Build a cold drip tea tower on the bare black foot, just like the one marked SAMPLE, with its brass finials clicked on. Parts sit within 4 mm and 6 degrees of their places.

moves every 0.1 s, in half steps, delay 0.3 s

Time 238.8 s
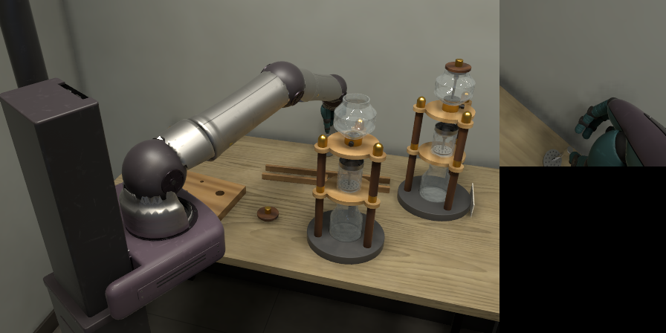C531 R559685611503599514520486597026t515527624i523567625m506567625r490540566l479539559e516604504

hold
hold
R499516498
R500534500
R500548500
R500544500
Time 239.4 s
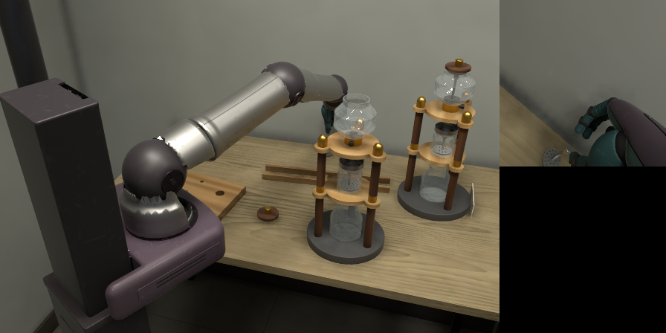C531 R559685611503599514520486597026t515527624i523567625m506567625r490540566l479539559e516605504

R499530498
hold
hold
Rt500504500i500496500m500495500
hold
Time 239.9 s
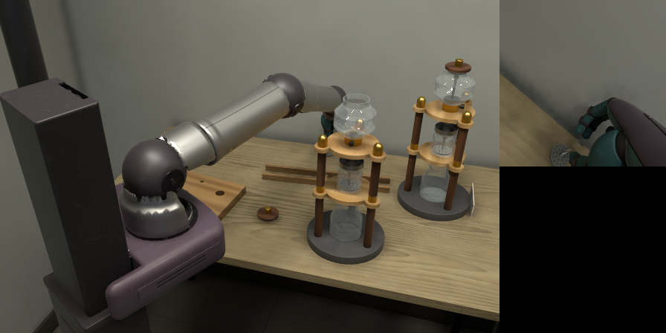C531 R559694611503599514520486597026t515527624i523567625m506567625r490540566l479539559e516612505

Rt500504500i500496500m500495500
Rt500503500i500496500m500495500
Rt500503500i500496500m500495500
Rt500503500i500495500m500495500
Rt500503500i500495500m500495500
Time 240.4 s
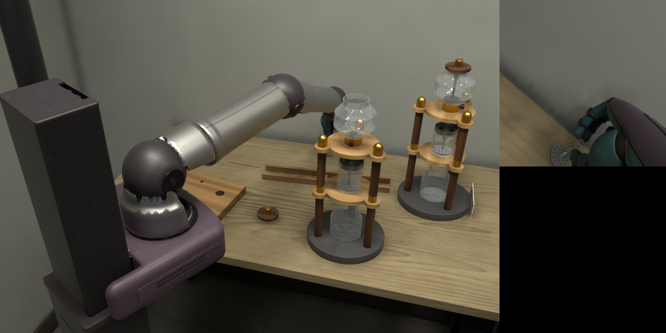C531 R559694611503599514520486597014t515531624i524562625m507560625r490540566l479539559e516612505

Rt500503500i500495500m500495500
Rt500504500i500495500m500497500
Rt500499500i500495500m500500499
R499498496t500501500i500499500m500497499
Rt500506498i499498499m499495498r500500499l500500499
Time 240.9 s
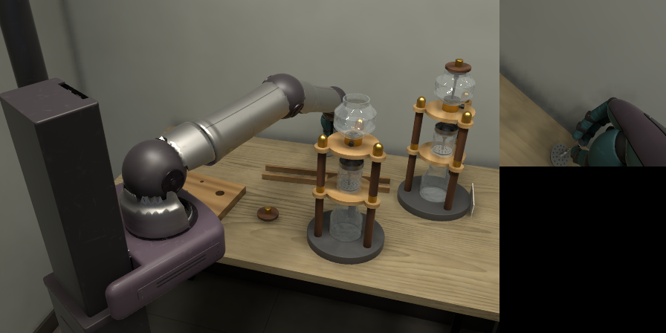C531 R559694611503599514520486597006t515534625i524555626m507555626r490540566l479539559e516612505

R500496497i499500499r500500497l500500497
R500484497i500498499
R500470497r500500497l500500497
R499456496r500500497
R499456496i499498499l500501498
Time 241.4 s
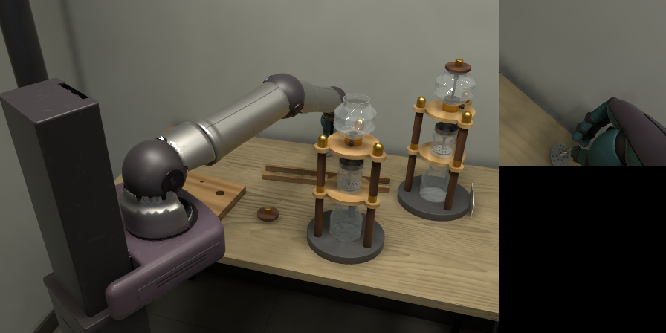C531 R559693611503599514520486597004t516535624i524554625m506554626r490540563l479539557e516611505

R500468497
Rt500506499r500501498l500501499
hold
Rr500501499
hold
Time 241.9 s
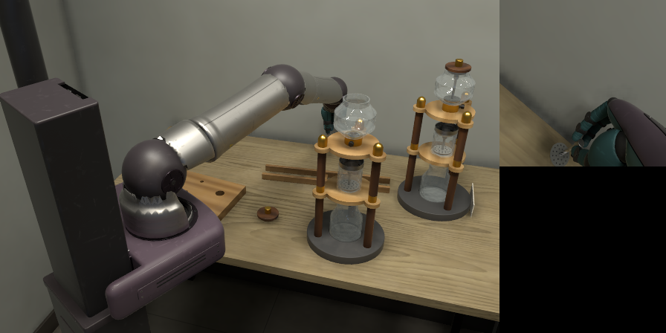C531 R559686611503599514520486597004t516535624i524554625m506554626r490540560l478540554e516606504

hold
hold
R498470491
R499442483
R499408464t499506498i499497499r500501499l500500499
R499396449t499507498
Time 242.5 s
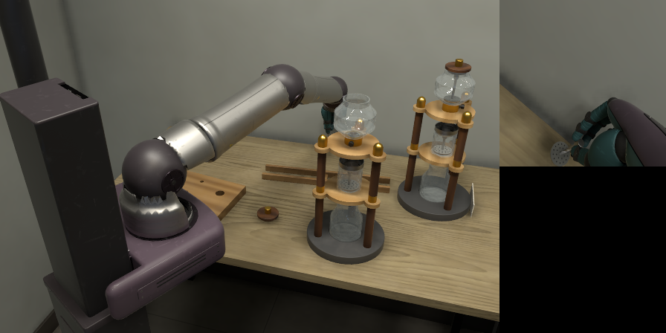C531 R559684611503599514520486597004t516535625i524554625m506554626r490541560l478541554e516605504

R497388434
R498388426497498500500m500496498r500500499
R497390419l501501499
R499392415
R498396410
